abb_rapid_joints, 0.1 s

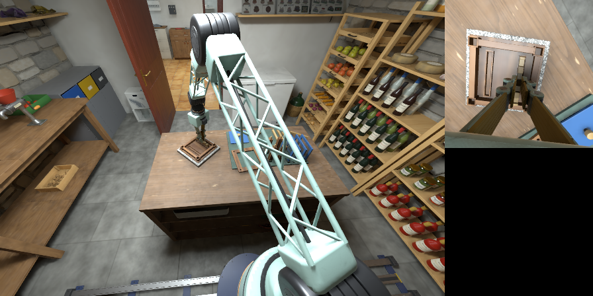R joints -19 58 82 0 39 -27, 892 293 934, 0 0 -100, 71 -70 0, 11. Torso joints 278. Base. Head -5 47. Camera 60 204 1707, 68 -6 -73, -8 -100 0
MoveAbsJ [-18.7,58.4,82.4,0.3,39.1,-27.0], vmax, fine, tool0;
g_MoveTo 10.7;
Set_torso [277.5];
Set_base [0.0,0.0,0.0];
Set_head [-4.6,46.7];

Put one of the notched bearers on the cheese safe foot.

MoveAbsJ [-19.0,58.9,81.4,-0.8,40.5,-25.9], vmax, fine, tool0;
g_MoveTo 0.0;
Set_base [0.0,0.1,0.0];
Set_head [-4.7,46.7];
